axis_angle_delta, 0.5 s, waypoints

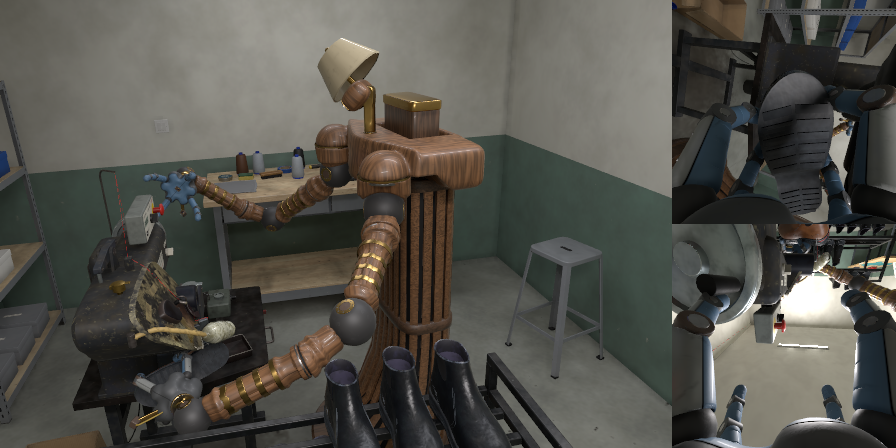R 691 -250 1270, 19 98 -1, -71 14 70, 195, tips 0 -107 180, 110 0 179, 0 110 179, -110 0 179. L 761 359 927, 23 -92 -32, 80 -1 60, 96, tips 0 77 178, 39 -7 178, 2 -38 178, -75 12 178. Base. Camera 635 1615 1823, -26 -90 -36, -96 29 -4

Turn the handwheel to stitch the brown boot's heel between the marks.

right position: 1.8 -0.2 -9.6; rotation: 0.28 0.80 0.53 1.1; thumb: 0.0 -0.4 -0.1; index: 0.0 0.0 0.0
left position: -0.2 -0.2 0.1; rotation: 0.74 0.24 -0.63 0.6; gripper: 8.1; thumb: 0.2 -3.5 -0.6; index: -3.8 2.8 -2.4; middle: -2.2 4.1 -2.5; ring: 3.9 -3.5 -0.9
base: 0.1 0.0 0.0
